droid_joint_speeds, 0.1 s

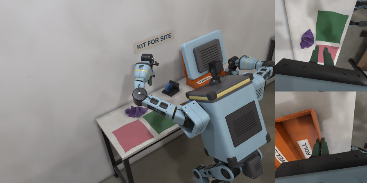R joints 113 84 -93 93 -90 82 -84, 436 -557 53, 0 1 -100, -100 -6 0, 4. L joints 135 37 -77 83 -78 116 -46, 532 240 325, -1 1 -100, -99 10 1, 16. Torso joints 398. Base. Camera -686 904 1213, 75 -34 -56, -49 -86 -13

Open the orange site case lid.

[-0.01, 0.06, 0.00, 0.11, -0.08, 0.03, 0.12, 1.00, 0.00, -0.01, 0.00, -0.01, 0.00, 0.00, -0.01, 0.85, 0.000, 0.000, 0.000, 0.00]
